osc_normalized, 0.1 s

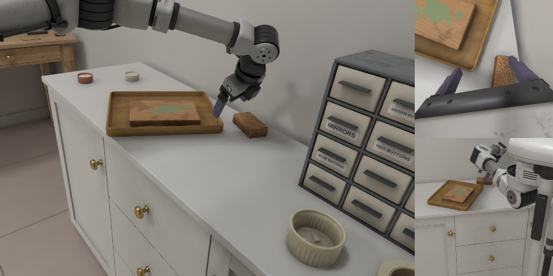R 689 -518 82, 48 16 -86, 63 -75 21, 100. Camera -108 -373 427, 86 -10 -49, -6 -99 9

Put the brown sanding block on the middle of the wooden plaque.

[-0.013, -0.077, -0.007, 0.038, 0.018, -0.103, -0.82]
